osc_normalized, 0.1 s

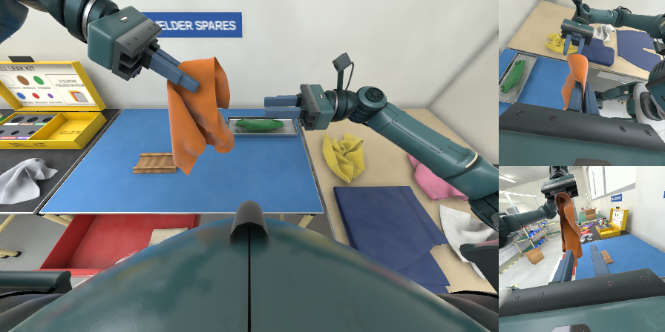R 441 -46 1127, 1 100 -3, 100 -1 1, 32. L 402 101 1200, 0 -79 -62, -100 0 -1, 4. Base. Head 0 52. Camera 105 0 1337, 62 0 -78, 0 -100 0

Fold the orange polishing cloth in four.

[0.001, 0.031, 0.006, 0.023, -0.060, -0.010, 0.42, 0.000, 0.000, 0.000, 0.000, 0.000, 0.000, 0.89, 0.000, 0.000, 0.000, 0.000, 0.000]
